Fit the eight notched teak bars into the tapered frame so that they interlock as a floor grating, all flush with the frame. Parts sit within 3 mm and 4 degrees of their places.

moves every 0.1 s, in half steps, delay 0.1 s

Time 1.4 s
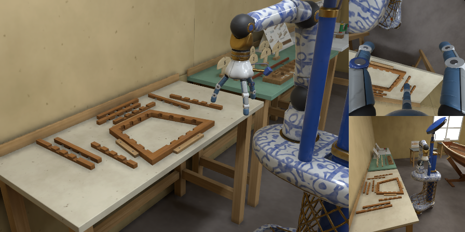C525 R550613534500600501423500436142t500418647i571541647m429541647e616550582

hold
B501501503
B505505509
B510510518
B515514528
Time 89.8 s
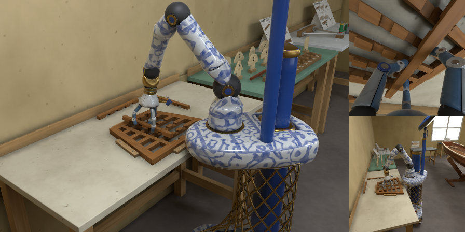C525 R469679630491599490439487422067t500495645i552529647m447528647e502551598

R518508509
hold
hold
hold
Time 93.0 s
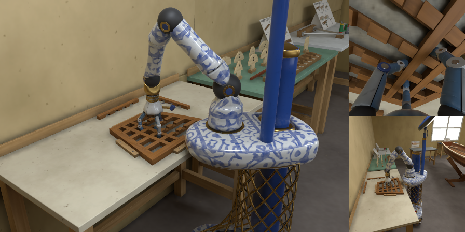C525 R474688632502600501439502421067t500495645i552529647m447528647e495556594

hold
Rt500490502i506503500m494503500
Rt500484501i510506500m490506500
Rt500486499i511507499m489507499
Rt500490500i507504499m494504499
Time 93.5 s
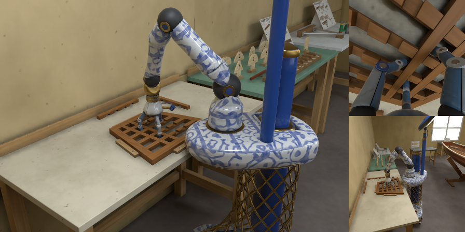C525 R474688632502600501439502421078t500488646i556532647m443531647e495556594

Rt500500501i499500500m501501500
Rt500503502i496498500m504499500
hold
Rt500503500m503499500
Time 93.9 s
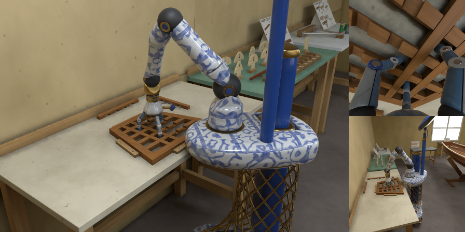C525 R474688632502600501439501421090t500482647i561535646m439534646e495556594

hold
hold
R500490500
R500480500
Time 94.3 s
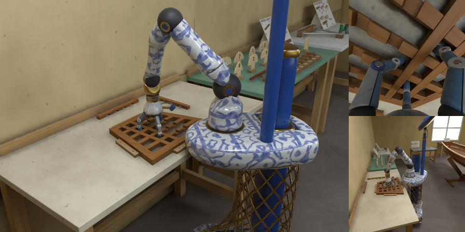C525 R474688632502600501439501421084t500484647i558533646m441533646e495556594

R502472501
R498466503
R486466519500506500500
R472472537500516500500
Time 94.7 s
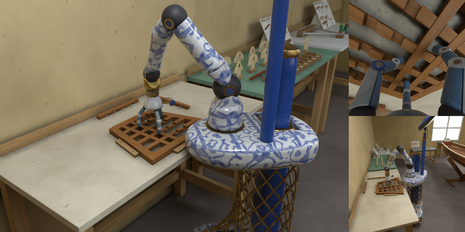C525 R473681633501600501438501421084t500484647i558533646m441533646e499553592

R463484552499524502500e473522509
R459496559499530502500
R457500558498534503500
R461500556498534503500
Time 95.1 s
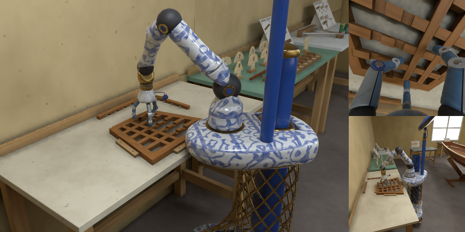C525 R465678644501600500424500435084t500484647i558533646m442533646e494557593

R465498553498536503500
R465500549500536504500
R465500549500534504500
R467498545500534504500
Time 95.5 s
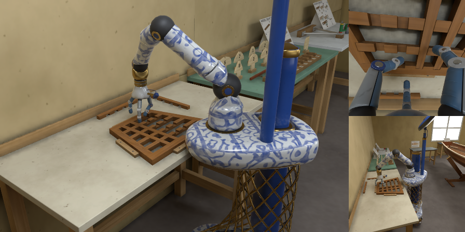C525 R457678656499600498409498459084t500484647i558533646m442533646e487564599

R469498547500534504500e478532517
R468500544500534504500
R468500544501536506500
R470500545501536506500
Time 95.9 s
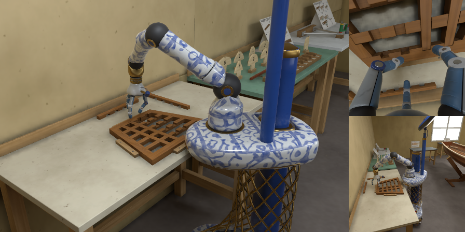C525 R450678666496600498401496485084t500484647i558533646m442533646e482571604

R470500545500534504500
R467500545501534503500
R466500547502536504500
R466500547501536506500
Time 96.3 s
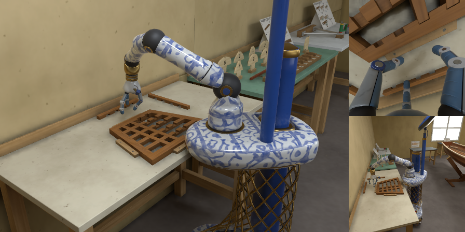C525 R442678676494600500401494512084t500484647i558533646m442533646e479578609

R468500548501534506500
R465500549502534504500
R463500552502534504500
R461500556502534504500e495552539
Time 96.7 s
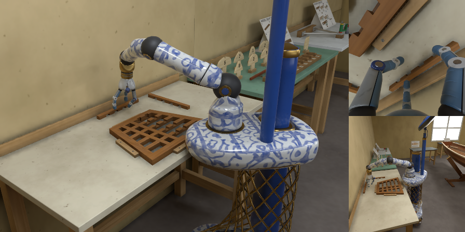C525 R434678687492600503408491538084t500484647i558533646m442533646e476587616

R463502552502530504500e498554541
R465506549502526504500e505552545
R471508539502518504500
R480510528502512504500
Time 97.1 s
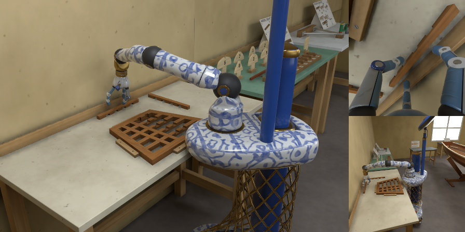C525 R427679698492599506419490558084t500484647i558533646m442533646e476600627

R489506514
R497502505501502503500
R499498502
hold
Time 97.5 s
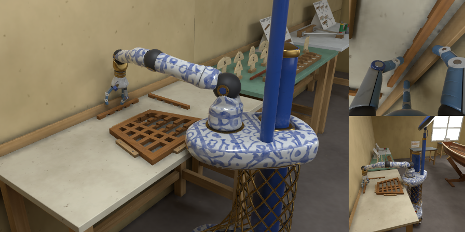C525 R425680701490599507422488561084t500484647i558533646m442533646e477604631

hold
R502514501500498500500
R501528503
R500534504500498500500
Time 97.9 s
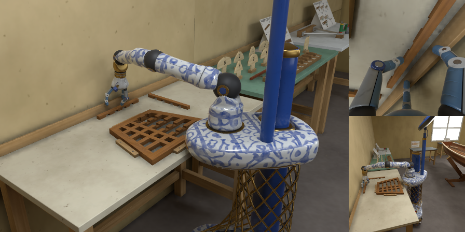C525 R425682701490599507421488560084t500484647i558533646m442533646e477605631

R499534502
R500530500
R501522498
R501512498
